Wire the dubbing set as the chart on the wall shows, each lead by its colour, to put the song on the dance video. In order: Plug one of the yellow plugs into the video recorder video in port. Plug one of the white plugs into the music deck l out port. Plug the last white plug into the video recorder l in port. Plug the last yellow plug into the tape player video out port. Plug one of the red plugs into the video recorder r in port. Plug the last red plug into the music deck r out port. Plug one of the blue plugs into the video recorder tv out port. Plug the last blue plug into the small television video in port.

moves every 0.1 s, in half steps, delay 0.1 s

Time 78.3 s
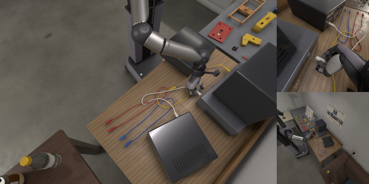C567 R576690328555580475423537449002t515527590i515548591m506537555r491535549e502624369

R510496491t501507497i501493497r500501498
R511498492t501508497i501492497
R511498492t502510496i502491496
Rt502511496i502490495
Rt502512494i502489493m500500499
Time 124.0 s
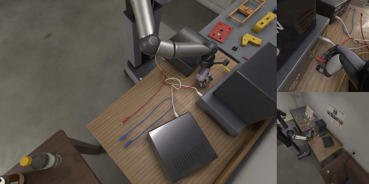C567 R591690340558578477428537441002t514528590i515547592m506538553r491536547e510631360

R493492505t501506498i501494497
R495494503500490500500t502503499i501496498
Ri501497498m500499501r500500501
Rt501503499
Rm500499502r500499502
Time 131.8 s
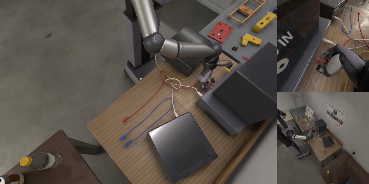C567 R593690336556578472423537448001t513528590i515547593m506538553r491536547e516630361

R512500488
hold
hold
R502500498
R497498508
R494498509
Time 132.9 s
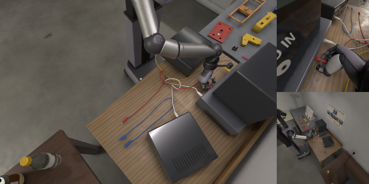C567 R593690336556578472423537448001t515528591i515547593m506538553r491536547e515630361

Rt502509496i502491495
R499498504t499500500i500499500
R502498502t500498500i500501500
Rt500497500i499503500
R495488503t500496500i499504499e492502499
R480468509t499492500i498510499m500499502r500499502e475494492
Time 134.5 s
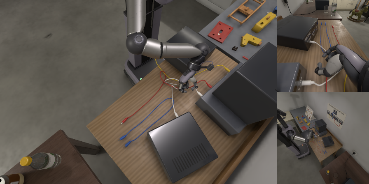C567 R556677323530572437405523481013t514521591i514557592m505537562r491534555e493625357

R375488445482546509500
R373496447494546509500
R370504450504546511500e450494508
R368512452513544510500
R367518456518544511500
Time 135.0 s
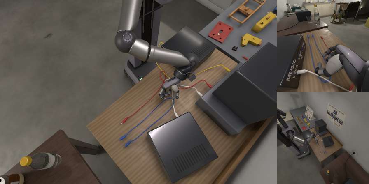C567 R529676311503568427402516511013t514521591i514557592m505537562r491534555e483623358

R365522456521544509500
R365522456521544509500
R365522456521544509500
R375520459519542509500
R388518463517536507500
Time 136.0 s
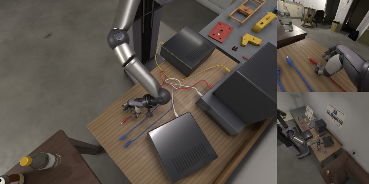C567 R485684297465581453418498557013t514521591i514557592m505537562r491534555e479623360

hold
hold
hold
R491514492498498500500
R482530485498496500500
R477544480498494500500
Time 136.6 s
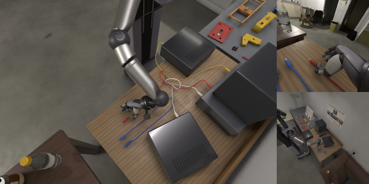C567 R483686297465581453418498558013t514521591i514557592m505537562r491534555e479624360

R479548480500494500500
R486544488
R491536492t501504500i501495500
R496526497498498500500t501505500
R498518500i500495500
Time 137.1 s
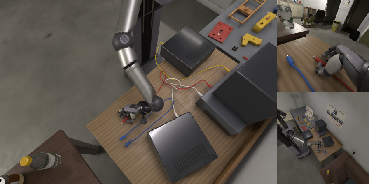C567 R480695293466581452417498555011t514523591i515555592m505537562r491534555e483628360

R500510500t500503500i501494500
hold
Rt500501500i501494500
R502500502t500498499i500499499
Rt500501499i500497498
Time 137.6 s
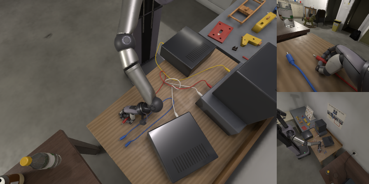C567 R480697293466581451416499555004t515526591i516548593m505537562r491534555e484629360

Rt500504497i501495496m500500497r500500498
Rt500507497i501494497
R500496502t500506497r500500497
R500482502t501507498i501493498m500500497
R502464500t501505499i501494498r500500498
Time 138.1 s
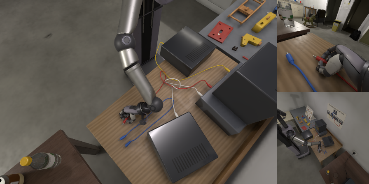C567 R480697293467581451416498555002t515527589i516547591m505537559r491534553e484628360

R510446502496492501500t500503500i500496499m500500497r500500498
R522434504491482503500t500502499i500497498m500500497r500500498
R533436507485470504500r500500498
R543444509483460505500t501503499r500501498
R549454508481456505500
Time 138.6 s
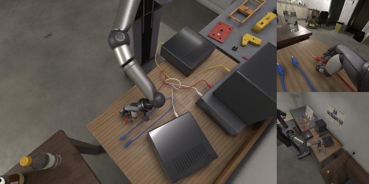C567 R483686293471578444411500546003t514527590i515547592m505537555r491534550e475622360

R553460509481452507500
R556464507479452507500e466490513
R557470511481452505500
R563482514487452504500
R570498520495452503500
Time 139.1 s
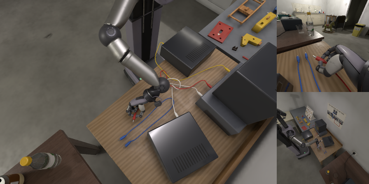C567 R494679294489568428401500514003t515527590i515547592m505537555r491535549e469619363

R577514523506452503500
R583528528512450502500
R586536530514450502500
R586540532514450502500
R578536529514456502500
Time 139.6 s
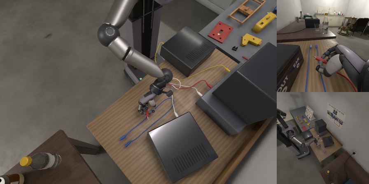C567 R511683298513571431402498480003t515527590i515547592m505537555r491535549e470620362

R569530525512462500500
R554524519510472500500
R540518515506478501500
R525510510504486501500
hold
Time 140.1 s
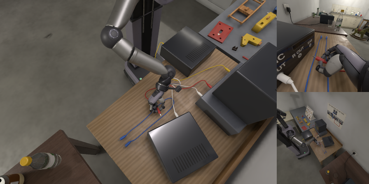C567 R523689303527576441409500459003t515527590i515547592m505537555r491535549e472621361

hold
R502498502
hold
hold
R507500483504498503500e508508499
R514502466508496503500
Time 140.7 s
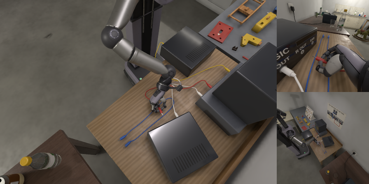C567 R524689303528577442410500457003t515527590i515547592m505537555r491535549e472621361

R517504456508496503500
R517502460506496503500
R513500470
R510498477
R508498487502500500500
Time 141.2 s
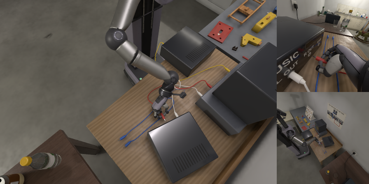C567 R527690295528579446411500455003t515527590i515547592m505537555r491535549e477623360

hold
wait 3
R500498500
R500498498498498500500
hold
R503496496
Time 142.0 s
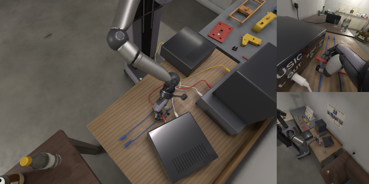C567 R528690294528580446411500454003t515527590i515547592m505537555r491535549e477623360

R503496496
R505498495
R503498496500504500500
R502498498500512500500
R502498502500514500500
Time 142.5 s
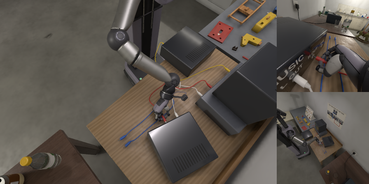C567 R528690293528579446411500455003t515527590i515547592m505537555r491535549e479623359

hold
hold
hold
hold
R503498496500508500500t501505498i501495497
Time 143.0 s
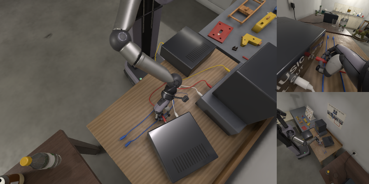C567 R528690293525579445408500460003t515527590i515547592m505537555r491535549e480623359

R505498493500514500500t501506498r500501499
R508498489t501507498i501493497m500501499
R508498487t502507498i501493497
R508498487t503509497i502492496r500500499
R506498489t503510496i502490495m500500499
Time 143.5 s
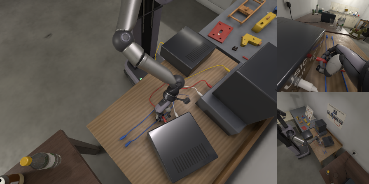C567 R529690291521580443406501465002t514527590i516547592m505538554r491536548e484624358

Rt503511495i502489494
Rt503512494i501488492
R505498495t504514493i502487491
hold
hold
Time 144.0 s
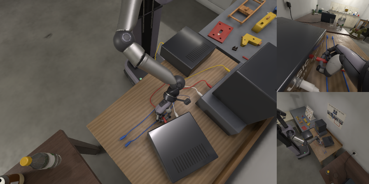C567 R529690291521580443406501465002t513528590i515546592m505538553r491536547e484624358

Ri503487492
R503500494t505516492i504485490
R505500493
R508500487t505517491
R511498480
R514498476
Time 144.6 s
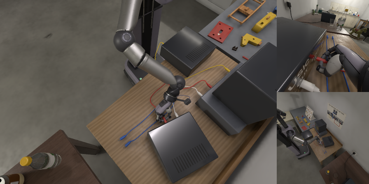C567 R529690291521580443406500465002t513528590i515546592m505538553r491536547e485624358

hold
R511498484
Rt504516492
hold
hold
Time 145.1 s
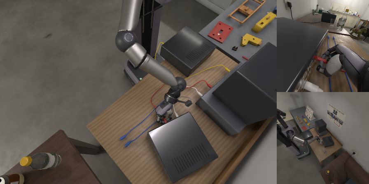C567 R530690289521580443406500466002t512528590i515547592m505538553r491536547e486624358

R502498498
R496498510
hold
R496498510
R499498508t503515492i503486491r500501499
Rt502512493i503488492
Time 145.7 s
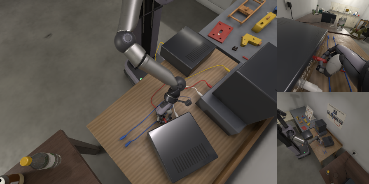C567 R530690289522579443406501465002t514528590i516546592m505538553r491536547e485624358

Rt502514492i503486491
Rt502516491i503485490
R499498504t501508496i502492495
Rt499500500i500499500
R502498502t500498500i500501500
R502498500t500497500i499503500
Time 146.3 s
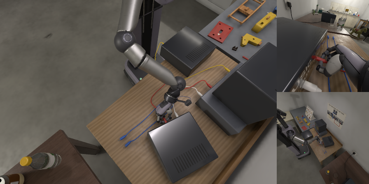C567 R529690290521580443406501465003t514527591i517547592m505538553r491537546e485624358

R491484507500502500500t500496499i499504499
R470458519498504500500t500493500i499510499m500499502r500499502
R443434525492512499500t500496500i498508499m500500505r500499504
R415426525486526498500t500499501m500500505r500499504e426476516
R395430519480536499500m500500505r500499504e428478521
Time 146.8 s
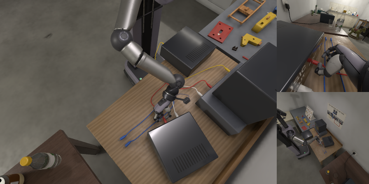C567 R524684292519578441405500469014t514520590i515556591m505537556r491536549e477620359

R383436511478544498500t500501500m500500505r500499504
R375444508478546498500m500499504r500499504
R373456506478546498500r500499504
R375474508488546498500m500500501
R379494510505544497500
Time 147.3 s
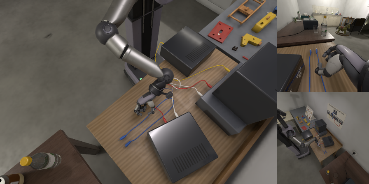C567 R499672294501569427400499498013t514522591i514557591m505536562r491534555e464616364

R382516513519542495500
R384532513529540495500
R386542516531540495500
R388548516534540493500
R394546517532536493500
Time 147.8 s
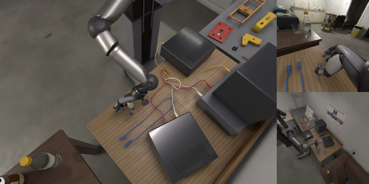C567 R475677296484578440404500527013t514522591i514557591m505537562r491534556e459614367

R406540515527532494500
R431528511521524495500
R460516508
hold
hold
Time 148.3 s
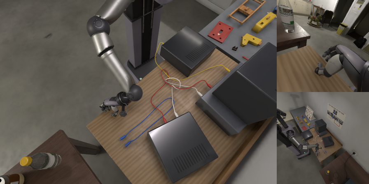C567 R460684299477587457410498544013t514522591i514557591m505537562r491534556e459615367

hold
hold
B500499501
B502493511
B504482528
B507471544
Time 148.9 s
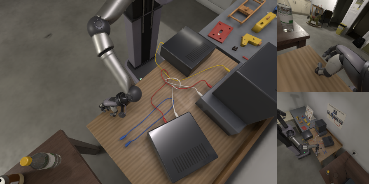C567 R462684297478587456409498542013t514522591i514557591m505537562r491534556e461615362

B509466552
B509468549
B506476537
B503488519
hold
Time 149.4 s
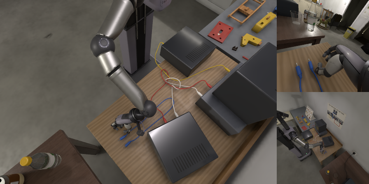C567 R479685276486588454404498527013t514522591i514557591m505537562r491534556e467615343

hold
hold
hold
hold
hold
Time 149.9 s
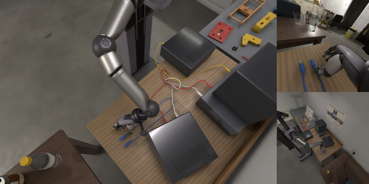C567 R479685277486587454404498527013t514522591i514557591m505537562r491534556e467615343

hold
R495514491t500497500i500502500
R491530478500502500500t500495500i500504500
R490544472
R492548474
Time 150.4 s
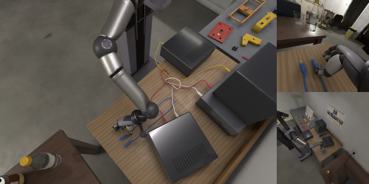C567 R478688275485587454404498527017t514518590i514560591m505537562r491534556e470617342

R493542483
R495536491
R497526495
R500520498
hold
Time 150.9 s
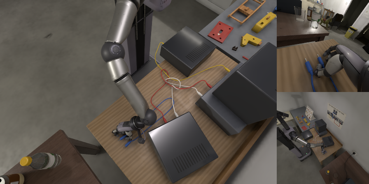C567 R477696271485587454404498528020t514517591i514561591m505537562r491534556e475621341

hold
hold
hold
Rt500505500i500495500
hold
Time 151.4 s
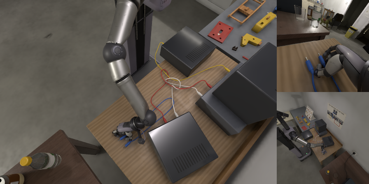C567 R477697271485587454404498527019t514517590i514561591m505537562r491534556e475621341

hold
Rt500503500i500495500
hold
Rt500502500i500495500
Rt500503500i500495500
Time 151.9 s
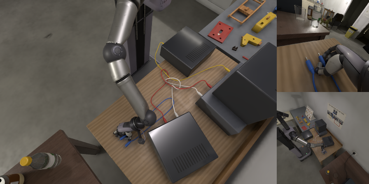C567 R477697271485587454404498527010t514522590i515554591m505537562r491534556e476621341

Ri501495500
Rt500503500i501495500
Rt500499500i500499500
Rt500501499i500498499r500500499
Rt500502498i500498498m500500497r500500497
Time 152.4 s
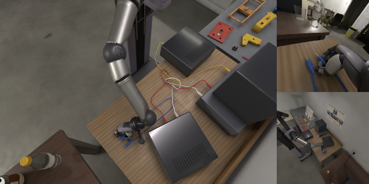C567 R477697271485587454404498527006t515524590i515549592m505537562r491534556e476621341

Rt500502499
Rt500503500i500497499
Rt500502500m500500497r500500498
Rr500500498
Rt500503499i500497499m500500497r500500498
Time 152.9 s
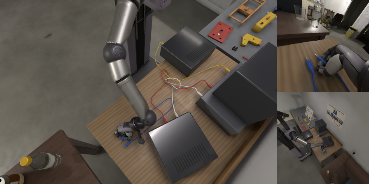C567 R477697271485587454404498527004t515526590i515548591m505537558r491534552e476621341

Rr500501498
R502494502
R513466510498498500500t501503499i501496499
R529436519496496497500
R555422537490490496500
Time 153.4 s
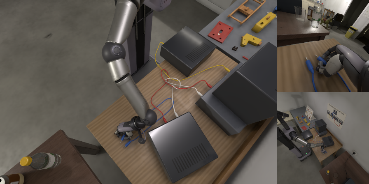C567 R479693272486587453404499527003t515526590i516547592m505537556r491535550e473619342

R579426551485482493500t500504499
R599438565481476491500t500505499i500496498m500501499r500501499
R612448571480474489500t501506498i501495497m500501498r500501498
R618454574480474489500i501494497
R620456574480474489500t501506497i501493496m500500498e500500500
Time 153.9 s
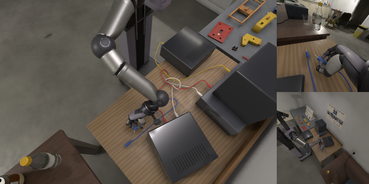C567 R498680283499581442401507512003t514527590i516547592m505538554r491536548e466613343

R619456576480474489500t502507497r500500499
R621456577480474489500
R621456577480474489500
R622456575480474489500
R619462576480474489500t501505498
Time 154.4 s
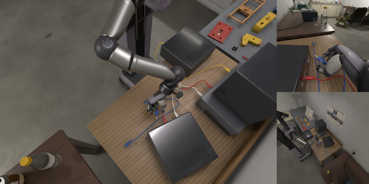C567 R523671298516572432401515492002t515527590i515547592m505537553r491536547e471614341

R619468578482474489500t501503499i501496498e563518484
R616480582491474490500i501497498m500500501e567524487
R616490586501472492500r500500501
R613502588511472496500t501503499m500500502
R613508589513472496500
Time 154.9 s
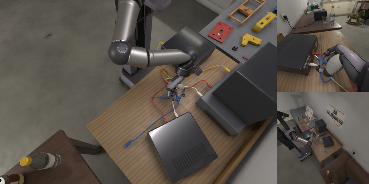C567 R547668314533567433406520473003t515527590i516547592m505537554r491536548e485618338

R615512592515472496500
R614514594515472494500e599500500
R614516594515472494500e605478501
R612516593515472496500e610474508
R610516593515470496500i500496498r500499501e601484515
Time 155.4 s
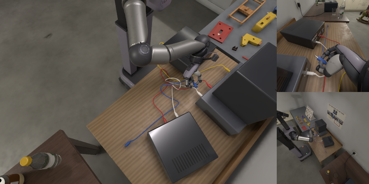C567 R570671332547571448413527458003t515527590i516547592m505537555r491536548e505618338

R611514591515470496500t501504499
R611514591515472494500t501505498i501495497m500500499r500500499
R611514591515472494500t501504499i501496498
R600514583513474496500t501503499i501497498r500501499
R586512571511478496500r500500501
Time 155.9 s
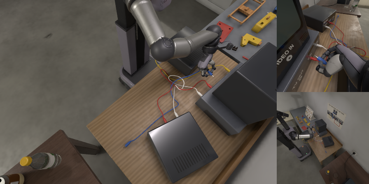C567 R593674350557574466424534445003t515527590i516547591m505537554r491536548e524618344

R566508555509482497500t501504499i500496498
R548506542507488497500t501503499
R530502527504492499500m500500501
Re509508508
hold
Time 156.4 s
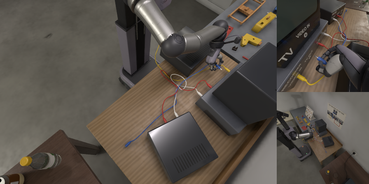C567 R603676358561575474429537440003t515527590i515547591m505537555r491536549e532619348

hold
hold
hold
hold
hold
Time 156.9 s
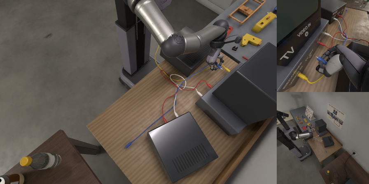C567 R603676358561575474429537440003t515527590i515547591m505537555r491536549e531620348

hold
hold
hold
hold
hold
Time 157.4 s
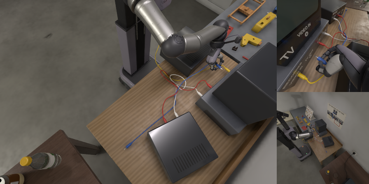C567 R603676358561575474429537440003t515527590i515547591m505537555r491536549e531620348

hold
hold
hold
hold
hold
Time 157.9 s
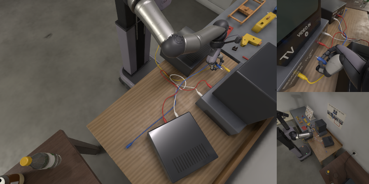C567 R603676358561575474429537440003t515527590i515547591m505537555r491536549e531620348

hold
hold
hold
hold
hold
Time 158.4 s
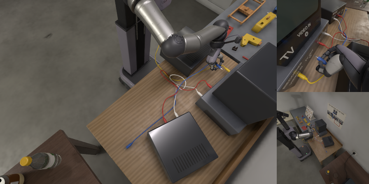C567 R603676358561575474429537440003t515527590i515547591m505537555r491536549e531620348

hold
hold
hold
hold
hold
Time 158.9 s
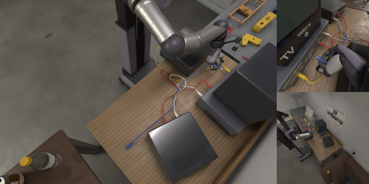C567 R603676358561575474429537440003t515527590i515547591m505537555r491536549e531620348

hold
hold
hold
hold
hold
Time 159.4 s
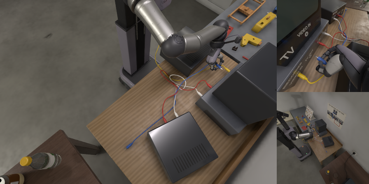C567 R603676358561575474429537440003t515527590i515547591m505537555r491536549e531620348

hold
hold
hold
hold
hold
